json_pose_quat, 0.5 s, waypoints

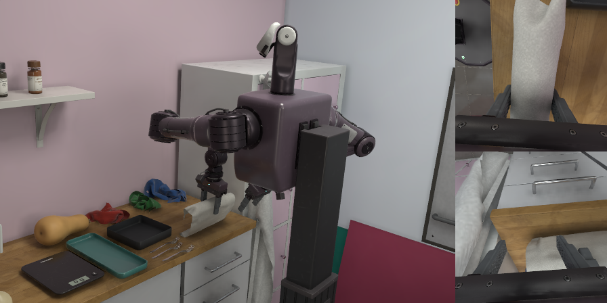R 291 -203 983, 50 0 -87, 0 100 0, 80. L 395 -95 970, 9 0 -100, 100 0 9, 55. Base. Camera -764 1255 1708, 60 -75 -27, -77 -64 6
{"right": {"position": [0.291, -0.203, 0.983], "rotation": [0.260, -0.001, 0.966, -0.002], "gripper": 0.080}, "left": {"position": [0.395, -0.095, 0.970], "rotation": [0.031, 0.706, 0.707, 0.030], "gripper": 0.055}, "base": [0.000, 0.000, 0.000]}

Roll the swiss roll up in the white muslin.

{"left": {"position": [0.400, -0.094, 1.014], "rotation": [0.051, 0.705, 0.705, 0.050], "gripper": 0.053}}
